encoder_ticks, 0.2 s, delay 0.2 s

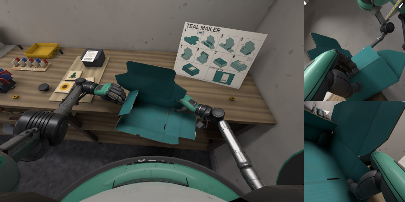R joints -10 18 -4 96 89 -45 -66, 423 -121 879, 25 56 -79, 69 47 55, 20, tips 19 35 121, 21 73 125, 4 68 125, -12 65 122, -27 67 109. L joints 40 16 -13 30 102 -114 -114, 421 149 933, -24 -75 -61, 19 58 -79, 20, tips 15 -28 124, 21 -64 125, 4 -62 125, -13 -66 122, -27 -67 110. Torso joints 391. Base. Head -1 55. Camera 77 -1 1438, 57 -1 -82, -2 -100 0
1933,2251,2008,3136,3059,1537,1302,20,19,35,121,21,73,125,4,68,125,-12,65,122,-27,67,109,2501,2235,1898,2387,3206,748,751,20,15,-28,124,21,-64,125,4,-62,125,-13,-66,122,-27,-67,110,391,0,0,2048,2035,2671

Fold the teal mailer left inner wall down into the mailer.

1938,2246,2003,3123,3056,1540,1294,30,15,25,124,21,72,125,4,68,125,-12,65,122,-27,67,110,2547,2217,1880,2289,3185,747,695,26,15,-28,124,21,-73,127,4,-65,126,-13,-65,122,-27,-68,110,390,0,0,2048,2035,2670
